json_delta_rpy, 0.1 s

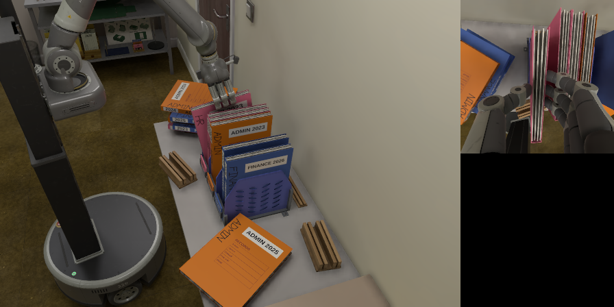R 566 -255 339, 22 -13 -97, -22 -97 8, 19, tips 0 -21 175, 30 22 179, 0 22 179, -30 22 179. Base. Camera -14 -1356 1181, 36 65 -67, 88 -48 1

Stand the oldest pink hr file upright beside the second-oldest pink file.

{"arm": {"position": {"x": 0.3, "y": 1.0, "z": 1.7}, "grip": 0.03}}
